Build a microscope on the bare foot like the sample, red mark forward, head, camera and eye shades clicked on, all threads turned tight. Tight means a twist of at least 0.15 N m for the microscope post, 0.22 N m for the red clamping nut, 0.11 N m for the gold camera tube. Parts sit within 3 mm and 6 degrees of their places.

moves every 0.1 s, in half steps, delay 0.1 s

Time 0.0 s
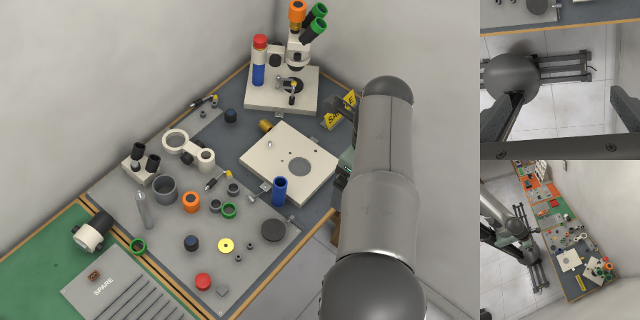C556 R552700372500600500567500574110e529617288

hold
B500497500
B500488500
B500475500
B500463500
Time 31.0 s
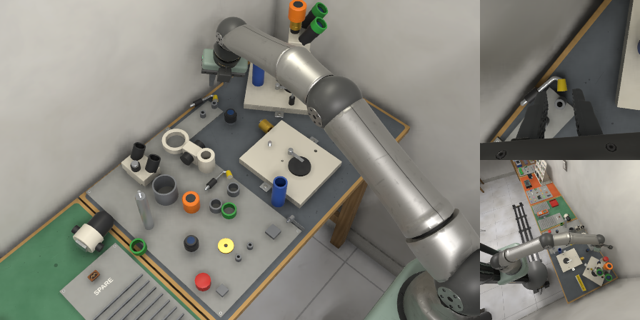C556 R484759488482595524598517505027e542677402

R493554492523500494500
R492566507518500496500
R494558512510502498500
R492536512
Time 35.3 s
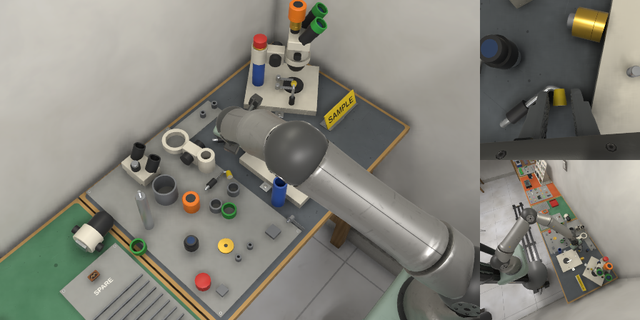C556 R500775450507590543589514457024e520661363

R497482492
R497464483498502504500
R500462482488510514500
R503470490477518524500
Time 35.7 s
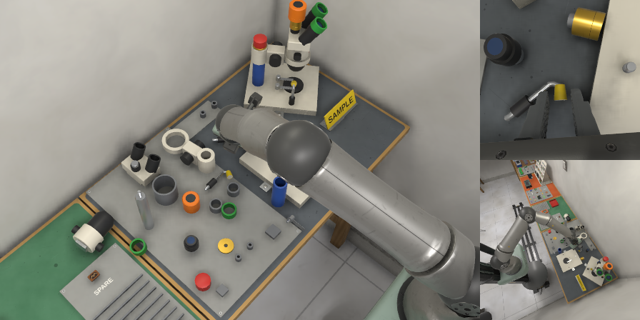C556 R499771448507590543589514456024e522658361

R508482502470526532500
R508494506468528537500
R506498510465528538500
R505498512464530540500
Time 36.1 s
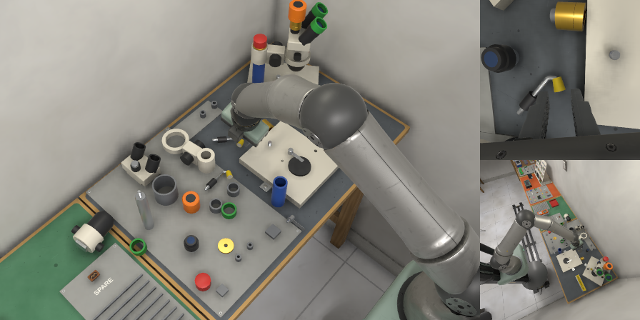C556 R500767448491597524575522438024e536649374

R505498512464530540500
R507496513466530541500
R506494514466530541500
R506494514464530540500
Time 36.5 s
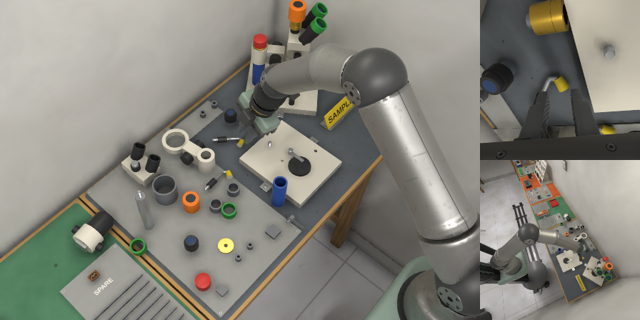C556 R502766450466594504552522418024e554648391

R506494514464528540500
R506494514467528539500
R506494514468526536500
R503496513473522531500
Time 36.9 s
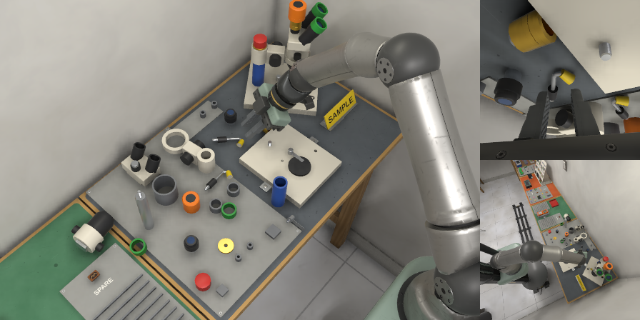C556 R503765453439579492527511404024e570653404

R492506507483516520500
R484514501490508511500
R485510499
R497504501499502502500
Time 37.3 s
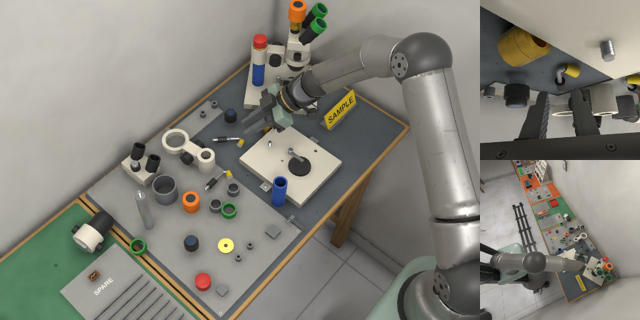C556 R501765455426566490514500401024e577659410

hold
hold
R479508496500500500506
R457516492
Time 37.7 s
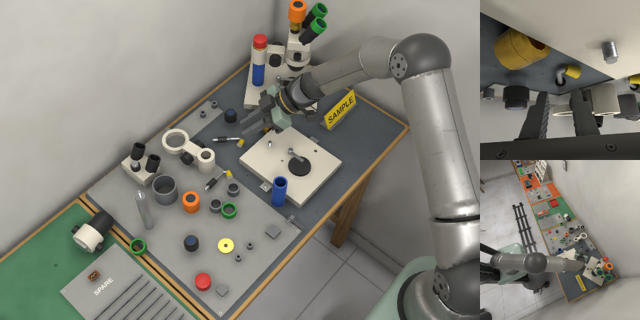C556 R501766455425566490513500401024e577659410

R445528490501498498500
R446536491
R458532494
R474522498
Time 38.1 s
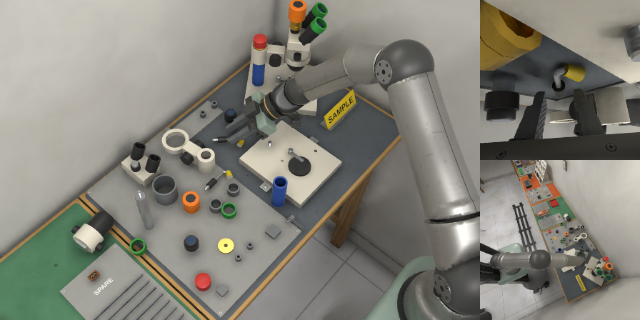C556 R491772453426566489514500401030e570665411

R487512498
hold
hold
R502500501500502500470
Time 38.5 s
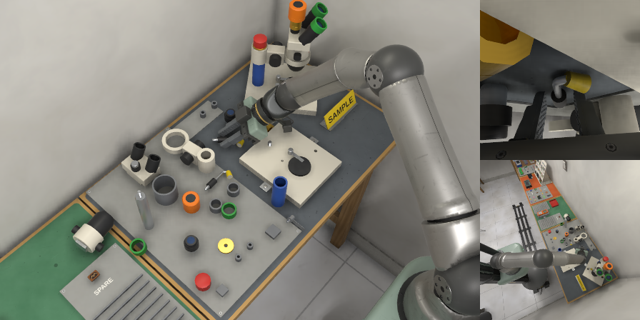C556 R487775453426566489514500401030e568668412

hold
hold
hold
R500496500
R503480499501500498500
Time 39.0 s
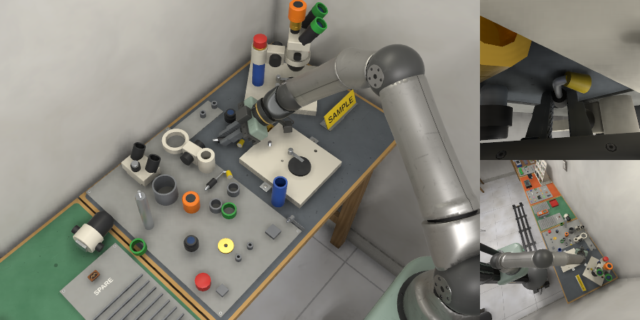C556 R487775453426566490513500401014e568668412

R507464499498502495500
R521464497496506482500
R538472495492510467500
R554476491489516456500
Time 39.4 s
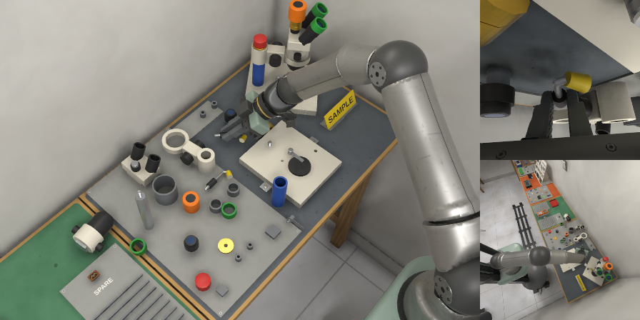C556 R490769452430571491511498401014e567661408

R564480490486518448500
R570482491486520444500
R572480491487520442500
R573480490486520444500
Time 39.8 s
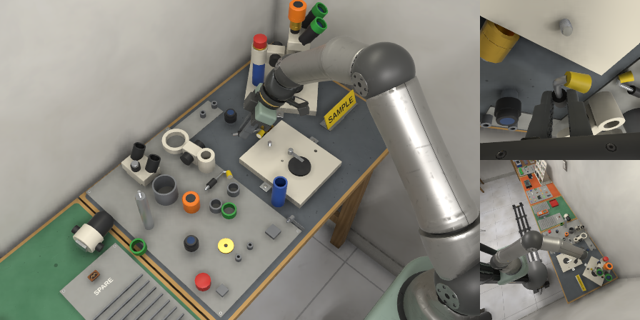C556 R503764450458590490495487401014e555651395

R573484488486520444500
R576488487487520442500
R576492487487520442500
R576496487486520444500
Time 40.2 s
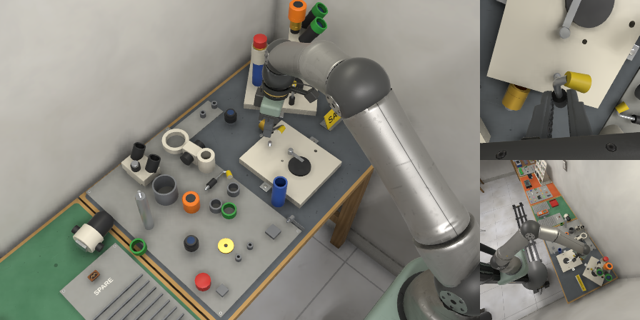C556 R519760448496599484474483405014e544651386

R577498485484520443500
R577500485484520443500
R574500486486520444500
R568502485488518449500
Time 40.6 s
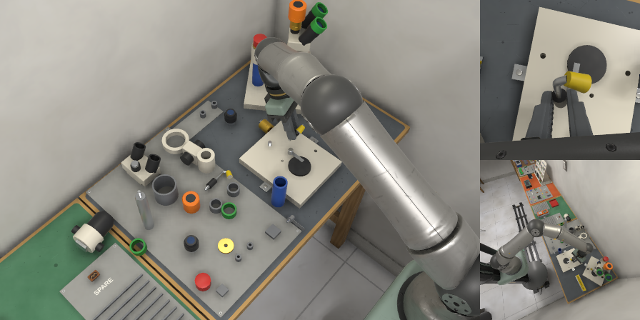C556 R535759445533590471453489412014e535661386

R556504488490516457500
R538514492492510471500
R520524497495504484500
R508518497
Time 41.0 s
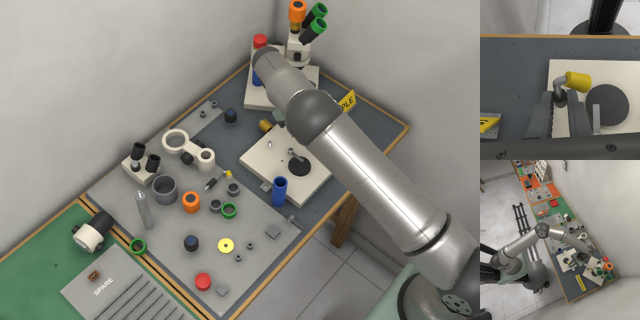C556 R547761442555573459441499419014e530673389

hold
R500500500
hold
R500502500
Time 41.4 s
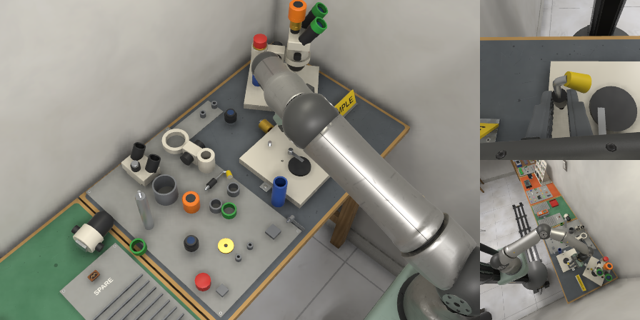C556 R548763442557571458441500419014e530675390

R500506500502500501500
R499510502504500500500
R499510502
R500510500
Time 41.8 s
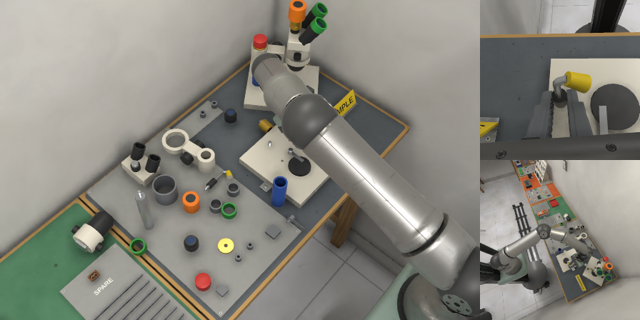C556 R548764442557572460441501419014e529675389

R500510500
R500510500
R500510500
R499512502502500501500
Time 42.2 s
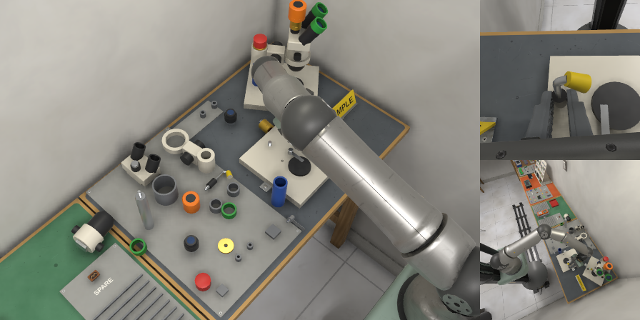C556 R548767442557572460441501419014e529677390

R499510502
R499510502
R499510502
R499510502
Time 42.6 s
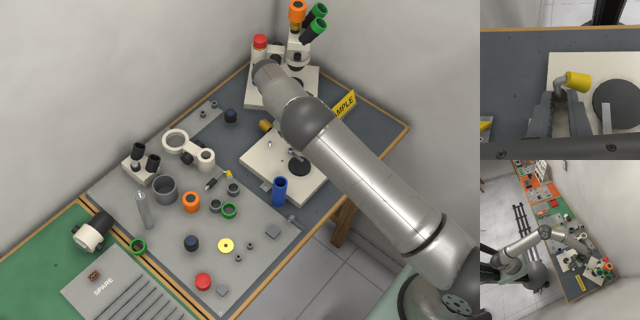C556 R548769442557572460441502419014e529678390

hold
hold
R500500500500500500500
hold
hold
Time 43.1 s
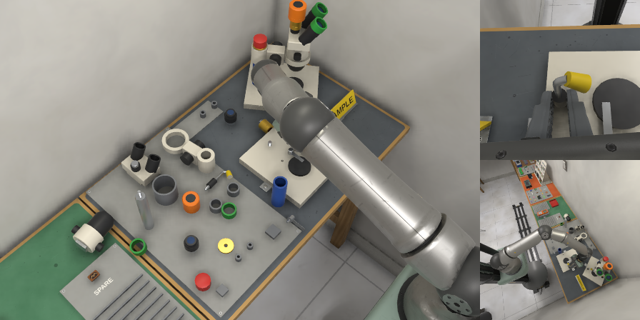C556 R548769442557571459441501419014e529679390

hold
R500500500500500500529
hold
hold
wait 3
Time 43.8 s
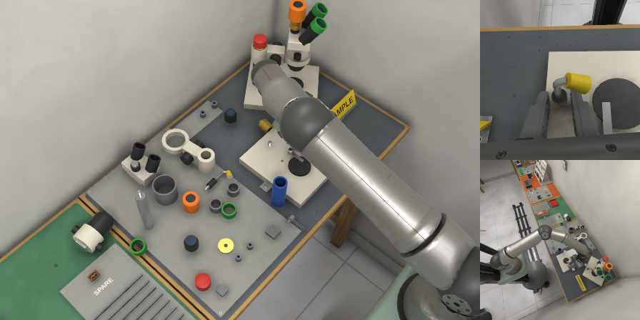C556 R548769442557572460441501419038e529679390

hold
hold
R496498504
R483486512502500501500
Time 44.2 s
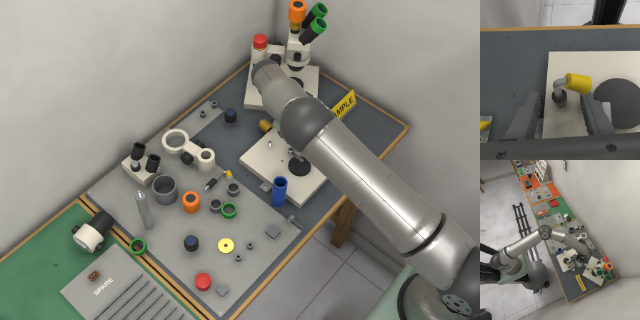C556 R548769442557572460441501419043e529679390

R467474521504502504500
R443468536512508513500
R422466552516512522500
R406466562521516529500
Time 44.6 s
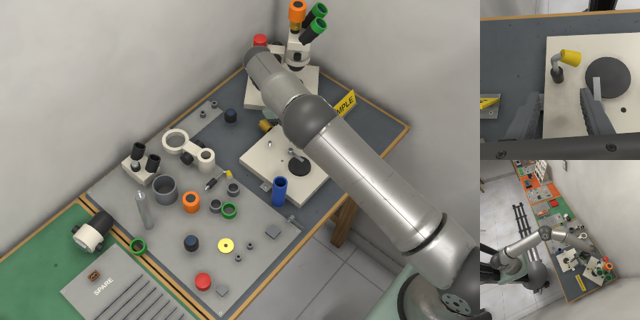C556 R539763448550578462438502422043e530678392

R403470563525518531500
R409472559524516528500
R425482550521514524500
R456502529513510518500
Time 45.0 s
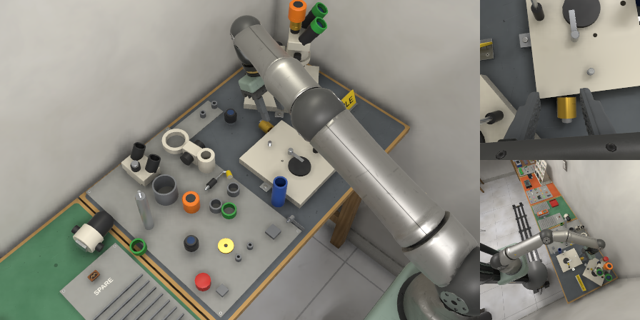C556 R519756462529592472428501430043e534680396

R481516511506506510500
R495514502503502504500
hold
hold
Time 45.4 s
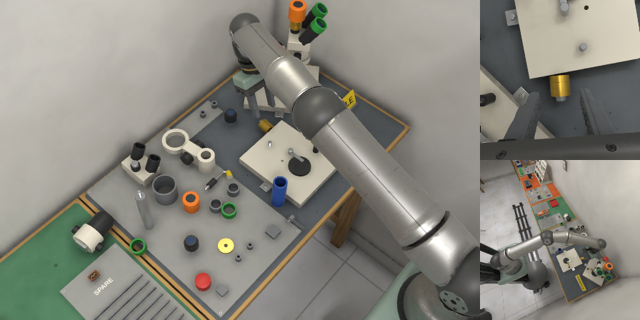C556 R515759464522594476426500433043e535680398

hold
R499522502
R499544502
R504562497
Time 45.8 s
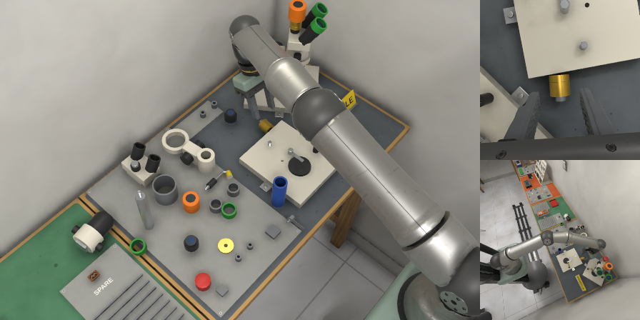C556 R515762464522594476426500433043e535681398

R509562491
R510550489
R506532492
R504516496
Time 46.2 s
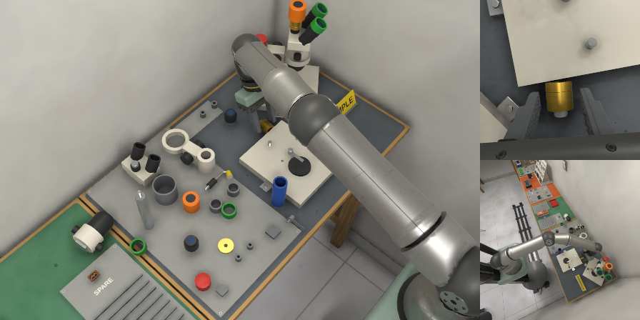C556 R516773463522594475426500433043e534686398

hold
hold
hold
R500500500500502500460
R500500500500502500460
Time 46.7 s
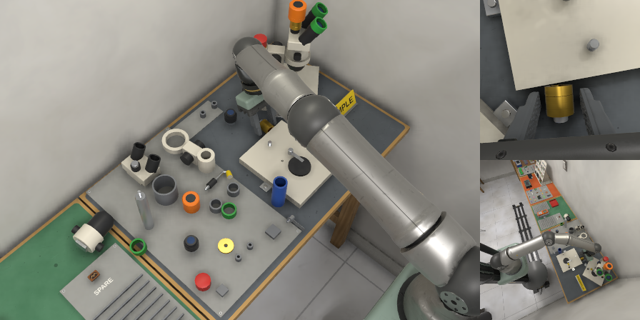C556 R517775462522594476426500433043e533686398

R500500500500500500460
hold
hold
R500500500500500500460
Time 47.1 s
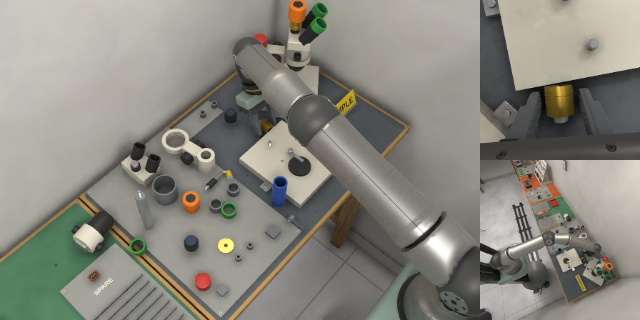C556 R517775462522594476425500433029e533686398

R500500500500500500490
R500500500500500500490
R500488500500500500490
R500468500
R504456500503498504500
